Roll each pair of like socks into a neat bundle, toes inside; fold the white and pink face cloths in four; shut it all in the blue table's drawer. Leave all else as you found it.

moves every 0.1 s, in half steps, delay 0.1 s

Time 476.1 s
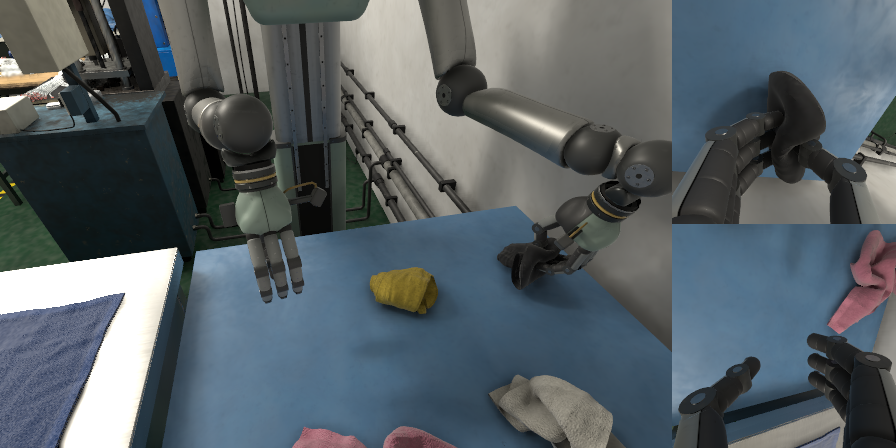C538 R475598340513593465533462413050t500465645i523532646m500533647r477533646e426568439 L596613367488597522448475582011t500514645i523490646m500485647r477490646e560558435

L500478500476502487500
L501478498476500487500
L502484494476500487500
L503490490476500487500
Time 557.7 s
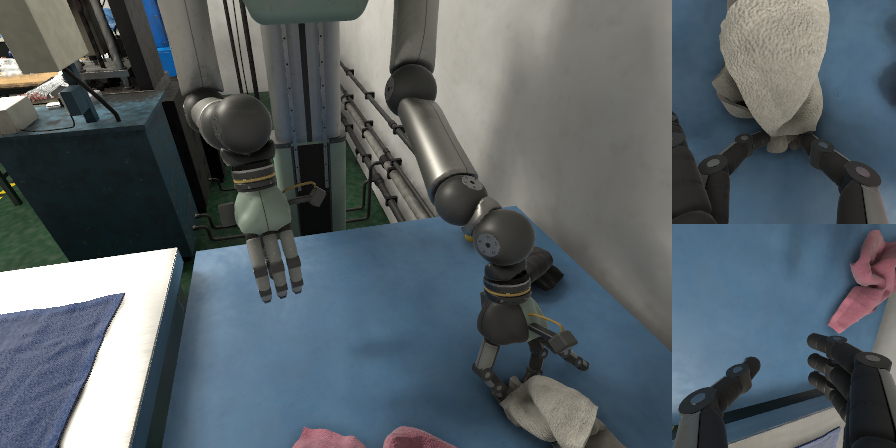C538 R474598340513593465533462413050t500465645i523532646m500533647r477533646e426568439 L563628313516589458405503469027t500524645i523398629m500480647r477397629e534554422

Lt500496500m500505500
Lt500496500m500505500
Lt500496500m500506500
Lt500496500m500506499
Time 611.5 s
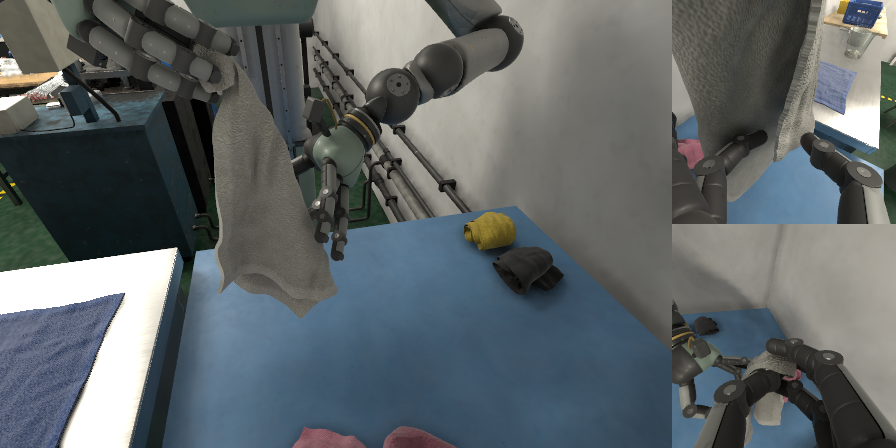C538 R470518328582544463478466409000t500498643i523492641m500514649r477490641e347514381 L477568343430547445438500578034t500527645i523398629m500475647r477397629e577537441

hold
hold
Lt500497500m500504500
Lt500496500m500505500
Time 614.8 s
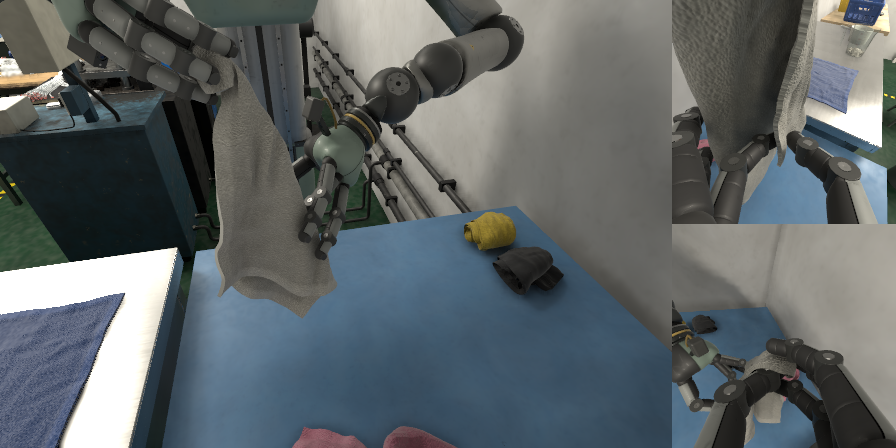C538 R470519329581545461478462410000t500498643i523492641m500514649r477490641e346514382 L478568343432547443438505578000t500511646i523418643m500494648r477419644e578537441

R485508508484504506500 L514490508481500487500i500505502
R485510508483504508500 L515492506483500487500
R485510508483504508500 L515492504483500487500
R486510507483504508500 L515492504481500485500
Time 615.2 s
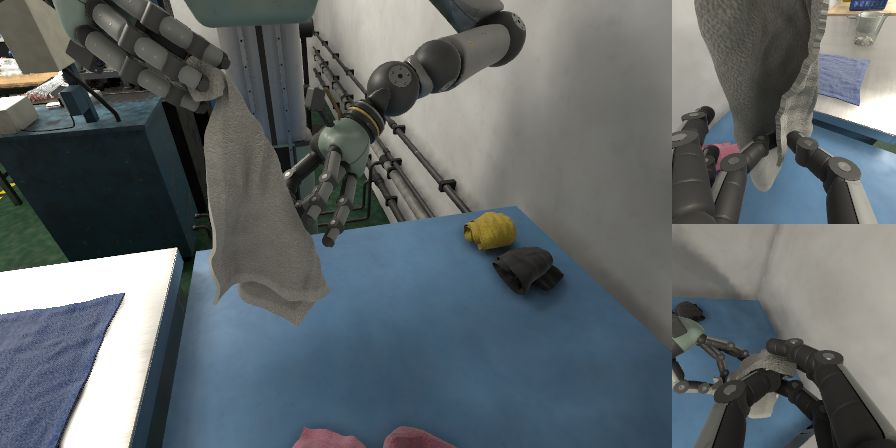C538 R467522330577544454478450416000t500498643i523492641m500514649r477490641e343515385 L482566344437545437439522577000t500511646i523423645m500494648r477422645e580536445

R486510507484502506500 L515492506481500485500
R485508508484502506500 L515492506483500487500
R485508508483504508500 L515490506483500487500
R486510507485504508500 L515492506483498485500
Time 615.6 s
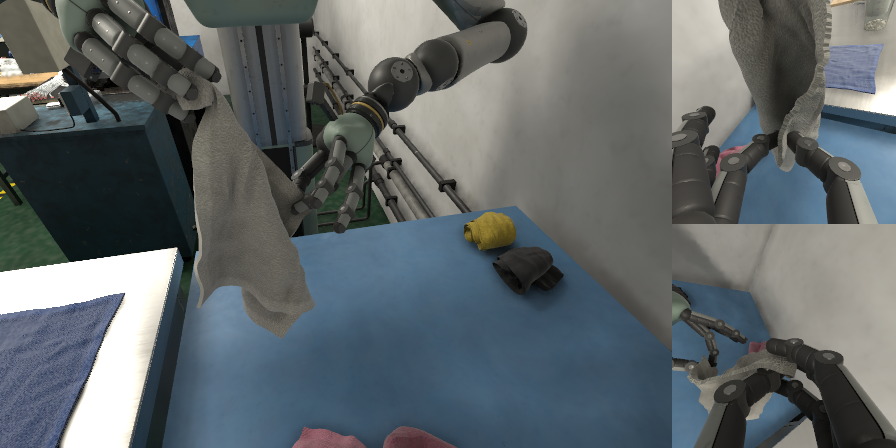C538 R463524331574542447479439423000t500498643i523492641m500514649r477490641e340516389 L485564345442543431443538573000t500511646i523423645m500494648r477422645e582535449

R486514507487502509500 L513492506483498485500
R485516508487502509500 L511490505486500484500e507494506
R485518508487504509500 L513490506486498482500e508492502
R485518508487504509500 L513490506486498482500
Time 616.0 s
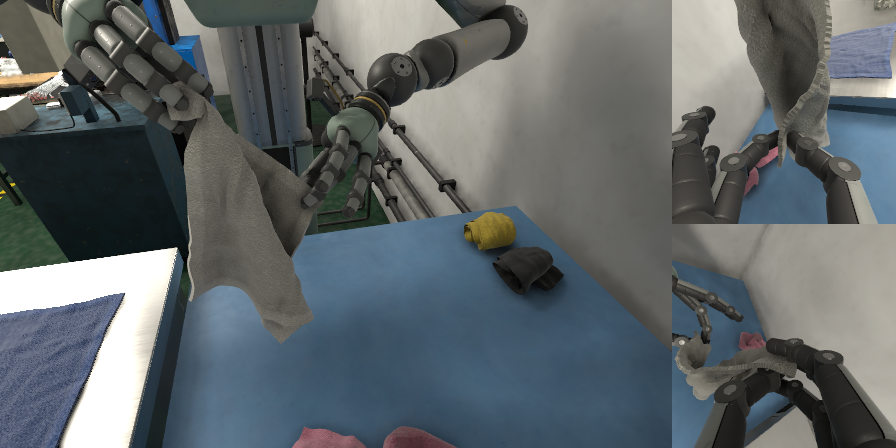C538 R460528332570541441482431430000t500498643i523492641m500514650r477490641e337517393 L488562345448542426448553567000t500511646i523423645m500494648r477422645e583533451

R485518508487502511500 L511492507486498482500
R484516506485502510500 L511490507486498484500
R483516508485504508500 L512490508486498482500
R485518508487504509500 L512490508486500482500
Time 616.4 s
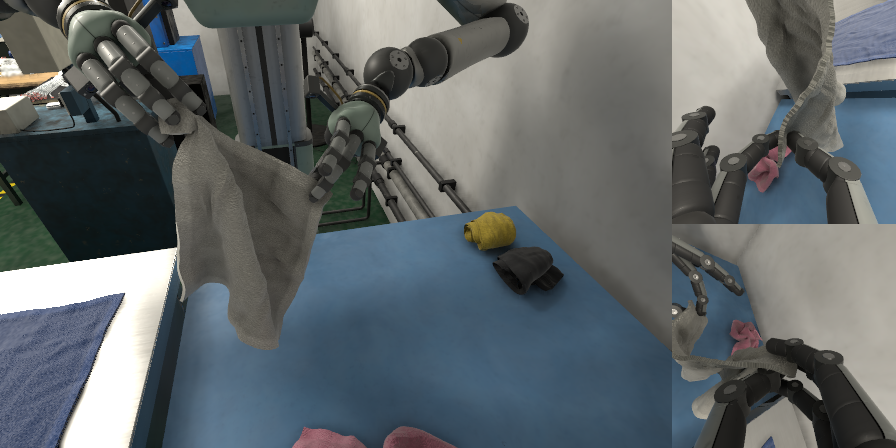C538 R457532333566540436486423438000t500499643i523492641m500514650r477490641e335518397 L491561346455541421455566560000t500511646i523423645m500494648r477422645e584533454

R485518508487504509500 L511490507486500482500
R486518507487504509500 L511492505486498482500
R485518508487502511500e491504518 L511492505486498482500
R485518508489502511500 L511492507488498482500
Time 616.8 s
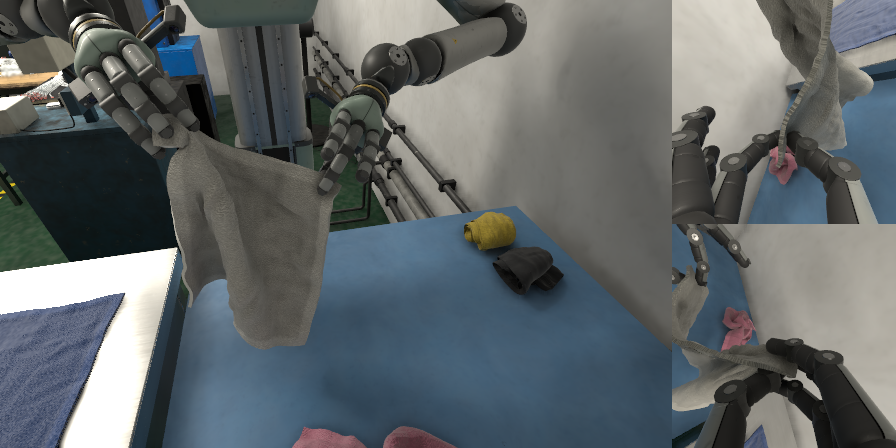C538 R453536334561538431491416446000t500499643i523492641m500515650r477490641e333520402 L494559347461539417465577553000t500511646i523423645m500494648r477422645e584534456

R487520509489504511500m500476490 L509490506491498481500
R489524509488504513500 L507490504491498479500
R489524509490502514500 L505490503491496479500
R490524508490502514500 L505490503493496479500
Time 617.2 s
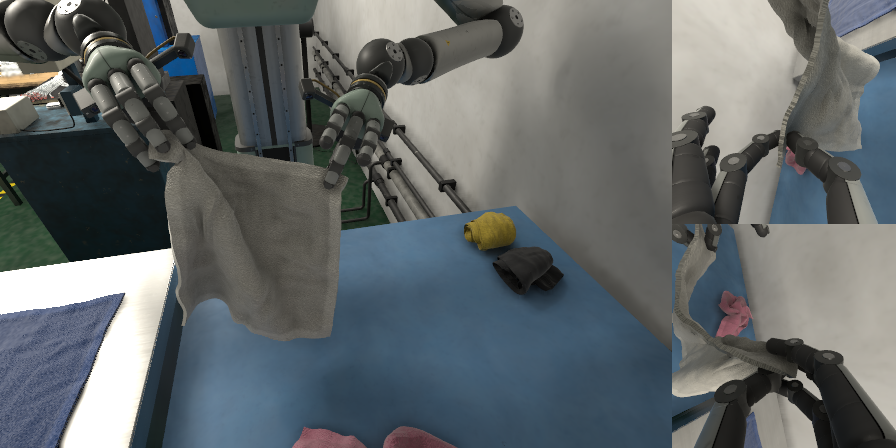C538 R451541335556538426498412453000t500499642i523492641m500515650r477490641e332523406 L496557347468538413476585547000t500511646i523423645m500494648r477422645e583536457

R490524508490504514500 L505490505493498479500
R489526509490504514500 L505490505493498479500
R489524509490504514500 L505492505494496478500
R489524509490504514500 L505490503494496478500
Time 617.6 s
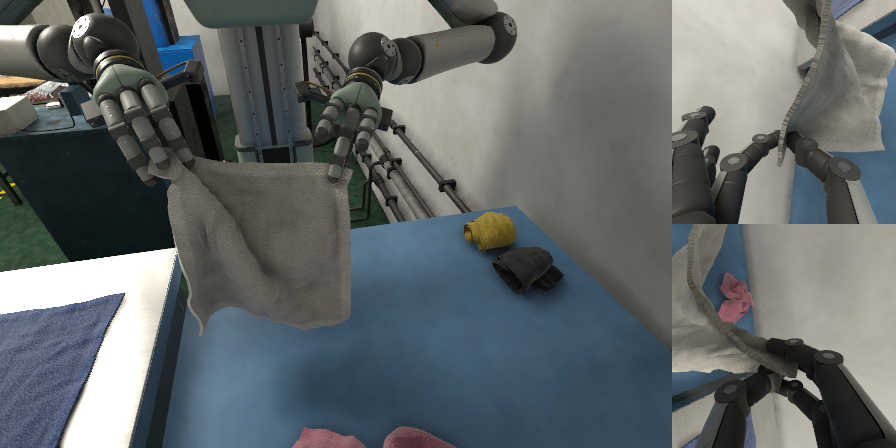C538 R449547336550538422506409459000t500499642i523492641m500515650r477490641e334529411 L497556348476539411489590542000t500511646i523423645m500494648r477422645e580539457

R489524509490502516500 L503490503493498479500
R492524508490502516500 L503490503493498479500
R492524508490504514500 L505492503493496479500
R492520508493504511500 L505494503494496484500
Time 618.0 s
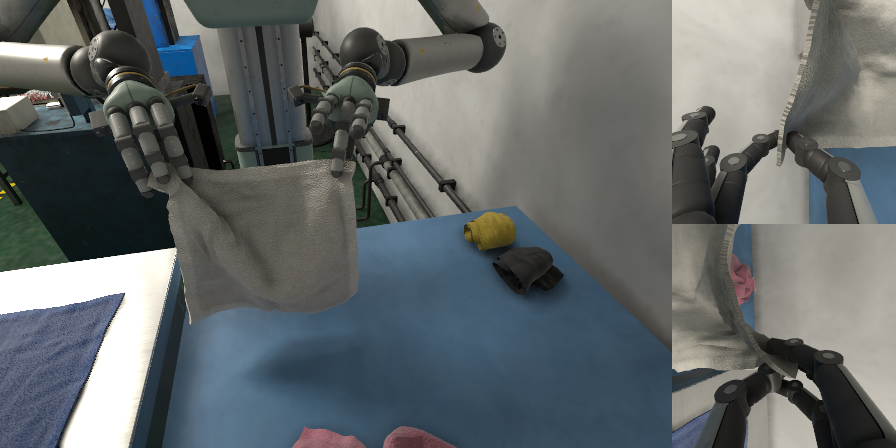C538 R446552338545538419516407466000t500499642i523492641m500515650r477490641e337536416 L498554348484538409502593538000t500511646i523423645m500494648r477422645e575544457

L503496505498498491500
hold
hold
L500498500
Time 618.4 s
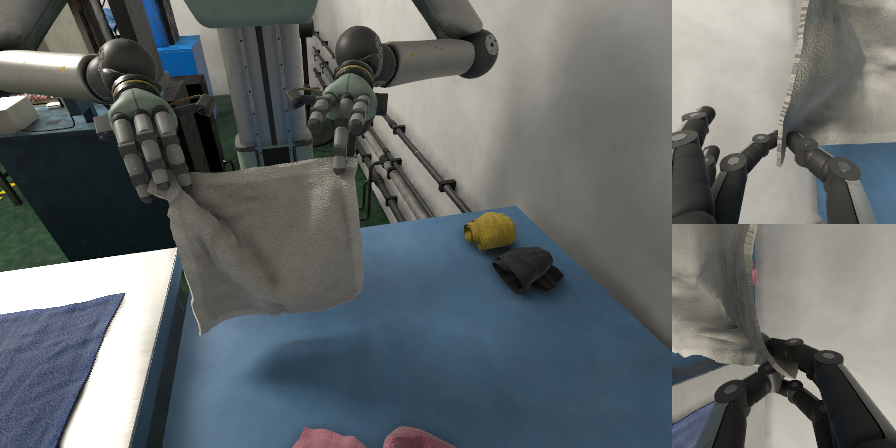C538 R446553338543537418517407467000t500499642i523492641m500515650r477490641e338538417 L499554348486538408506593537000t500510646i523423645m500494648r477422645e574545457

hold
hold
R501498502
hold
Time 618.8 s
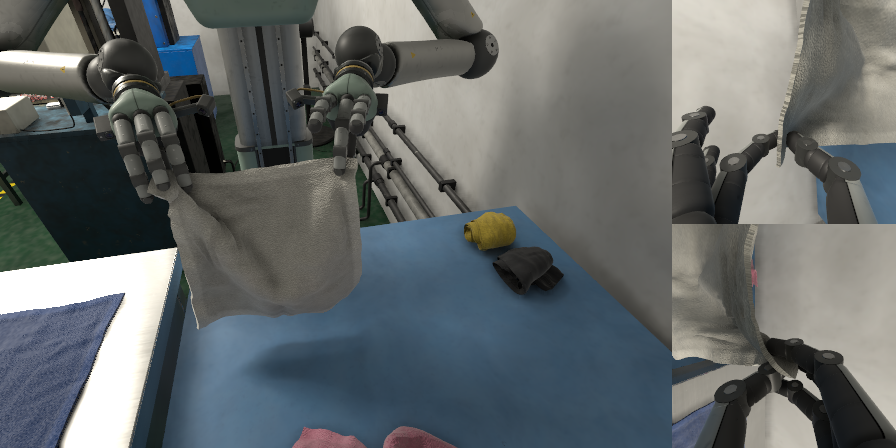C538 R446553338543537418517407467000t500499642i523492641m500515650r477490641e338538417 L499553348486538408506593537000t500510646i523423645m500494648r477422645e574545457

R501498502
hold
hold
hold
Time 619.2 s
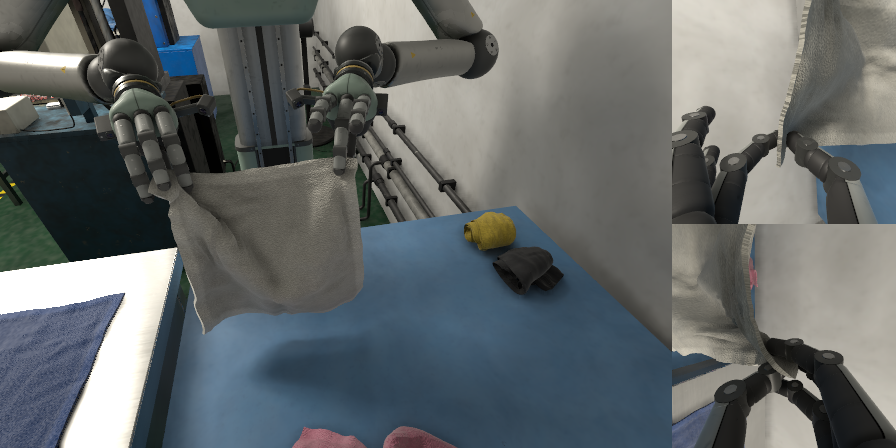C538 R446553338543537418517407467000t500499642i523492641m500515650r477490641e338538417 L499553348486538408506593537000t500510646i523423645m500494648r477422645e574545457

hold
hold
hold
hold
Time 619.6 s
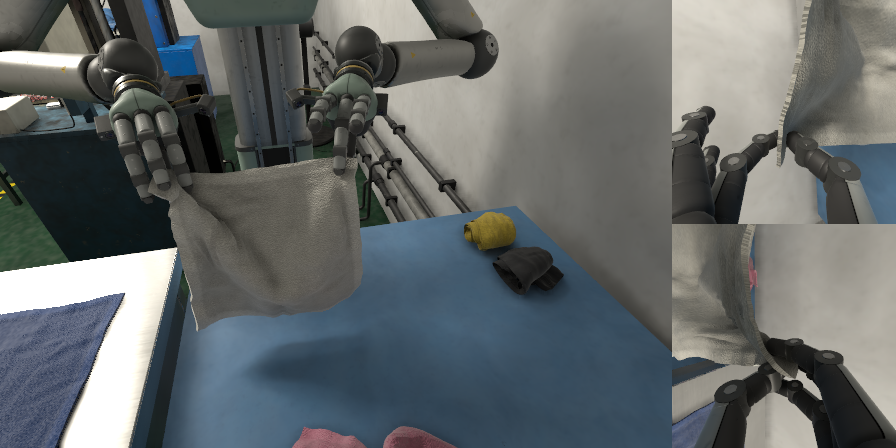C538 R446553338543537418517407467000t500499642i523492641m500515650r477490641e338538417 L499553348486538408506593537000t500510646i523423645m500494648r477422645e574545457

hold
hold
hold
hold
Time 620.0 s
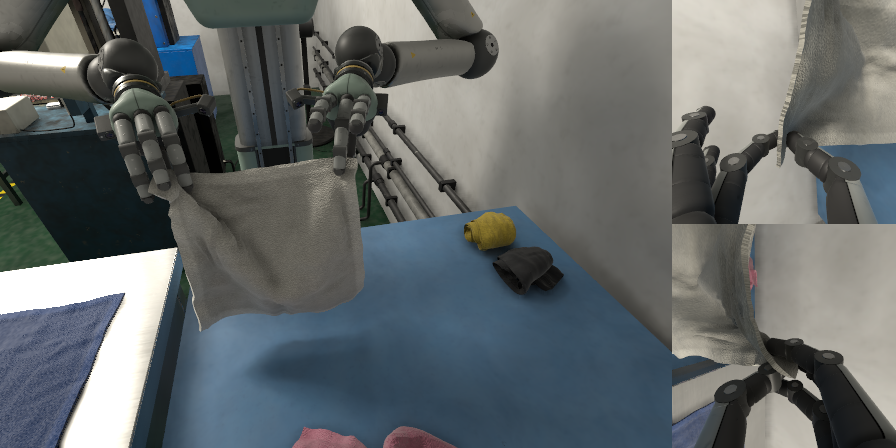C538 R446553338543537418517407467000t500499642i523492641m500515650r477490641e338538417 L499553348486538408506593537000t500510646i523423645m500494648r477422645e574545457

hold
hold
hold
hold
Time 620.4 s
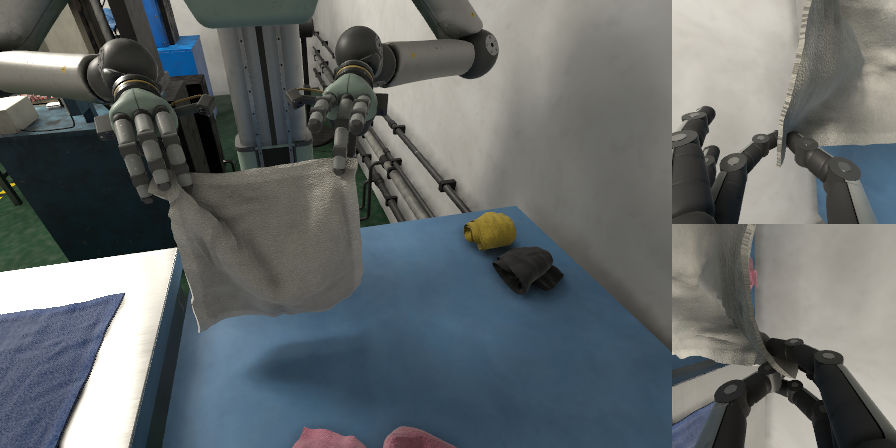C538 R446553338543537418517407467000t500499642i523492641m500515650r477490641e338538417 L499553348486538408506593537000t500510646i523423645m500494648r477422645e574545457

Re496490491
Re492478475
R501498502e492470462
Re491466458
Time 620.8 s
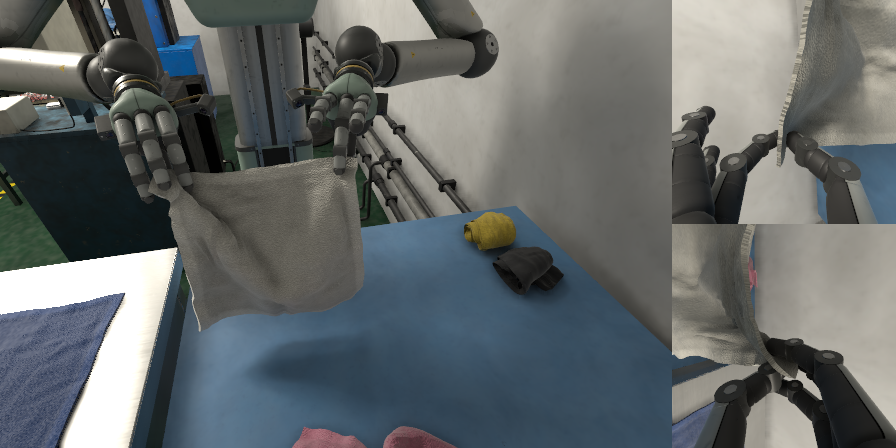C538 R446553338543537418517407467000t500499642i523492641m500515650r477490641e337534412 L499553348486538408506593537000t500510646i523423645m500494648r477422645e574545457

Re493466459
Re493460450
Re496462455
Re498466462
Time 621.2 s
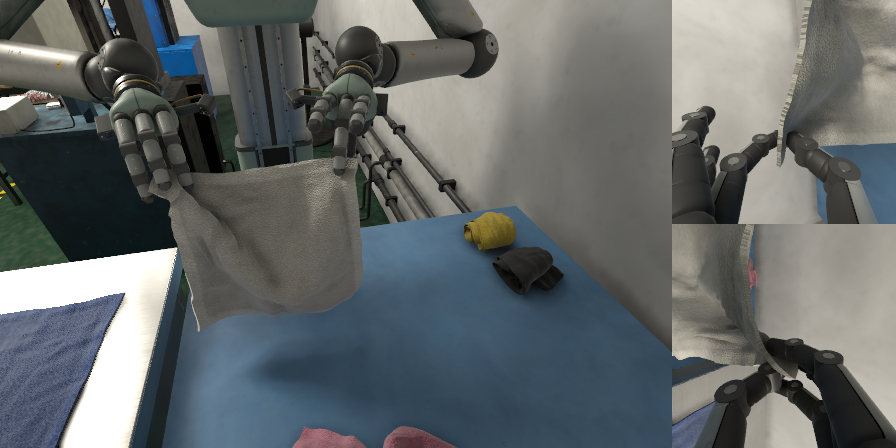C538 R446553338543537418517407467000t500499642i523492641m500515650r477490641e336527404 L499554348486538408506593537000t500510646i523423645m500494648r477422645e574545457

Re500468463
Re501462457
Re503464459
Re505464460
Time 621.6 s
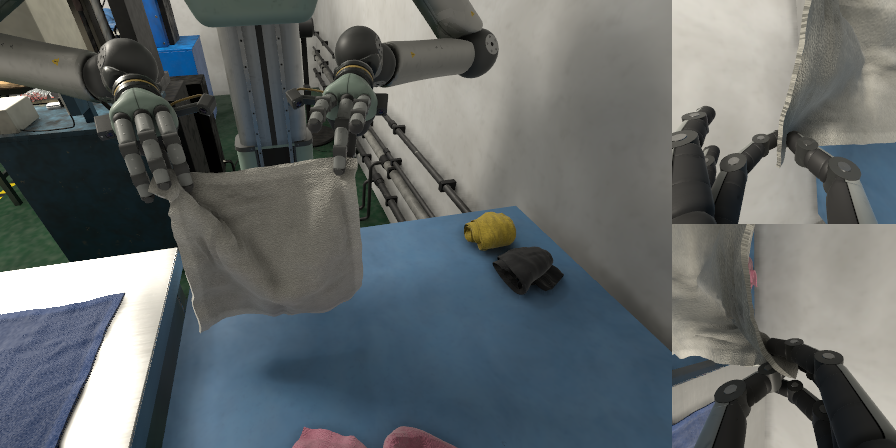C538 R446553338543537418517407467000t500499642i523492641m500515650r477490641e337522398 L499553348486538408506593537000t500510646i523423645m500494648r477422645e574545457

Re508454448
R501498504e514442433
Re520426418
R498498499499500502500e518434432
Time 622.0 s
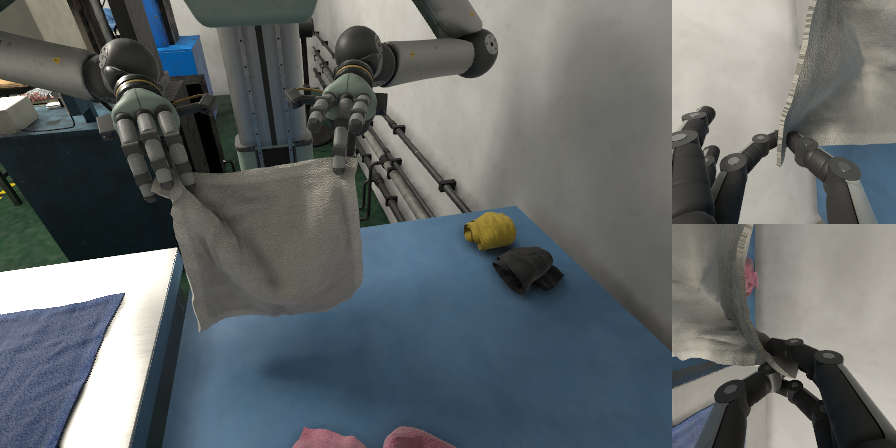C538 R446553338544537418517407467000t500499642i523492641m500515650r477490641e339516391 L499553348486538408506593537000t500510646i523423645m500494648r477422645e574545457

Re517450451
Re519464462
R499500512504500501500 L499500512502500501500
R497502518505502503500 L497504518506500500500
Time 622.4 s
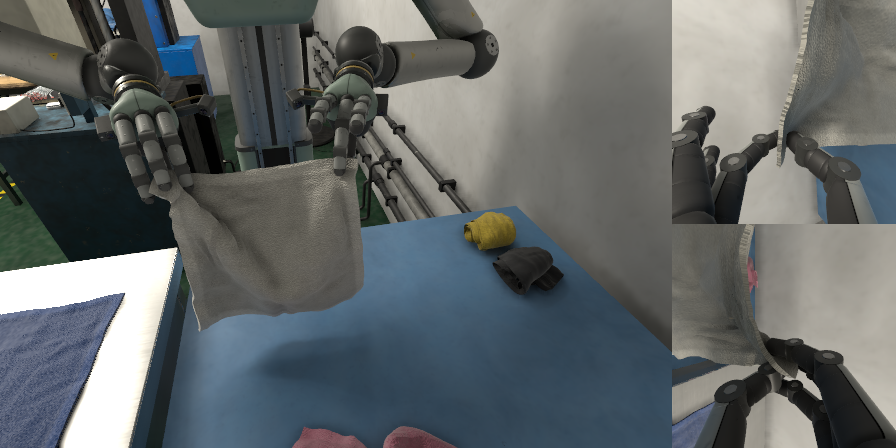C538 R446554338543538418518408466000t500499642i523492641m500515650r477490641e341508383 L499554348486538409505592538000t500510646i523423645m500494648r477422645e574545457

R495504519507502504500 L497504520509498498500e499500496
R497506518507502504500 L499506518509498498500
R496506515507502504500 L500504516506498500500
R497506518507502504500 L498506516506498500500
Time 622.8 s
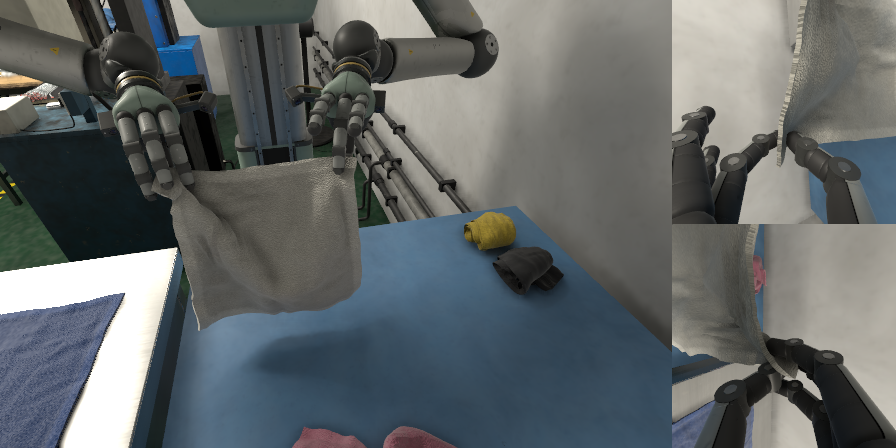C538 R445555342541544420520410461000t500499642i523492641m500515650r477490641e342508383 L499555352487544411506590543000t500511646i523423645m500494648r477422645e573545458

R497504518507502504500e502492494 L497504518509496498500
R497504520507500504500 L499504518509496498500
R495504519507502504500 L497504518508498500500
R495506519508502502500 L499506518507498498500
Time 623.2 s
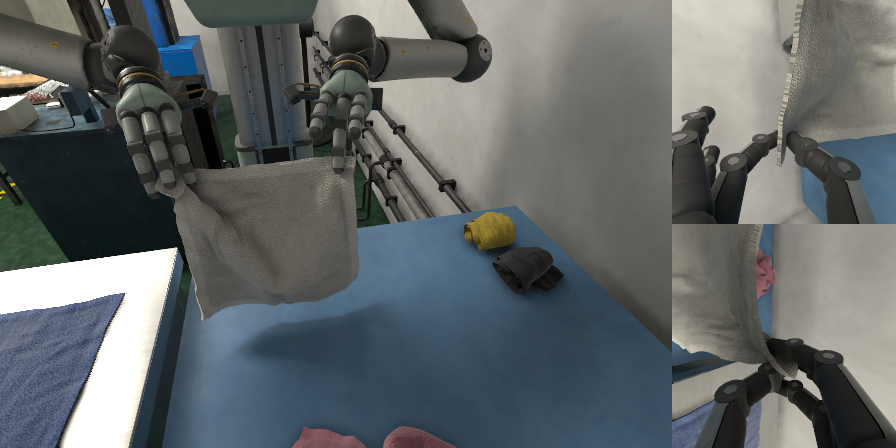C538 R444556345538549422522413456000t500499642i523492641m500515650r477490641e342508383 L498557355489549414505587549000t500511646i523423645m500494648r477422645e571548458

R497506518508502502500 L499504518507498498500
R497506520507502504500 L497506518508498500500
R499506520507500504500 L500504516509496498500
R501506521507500504500e500492494 L499504518509496498500
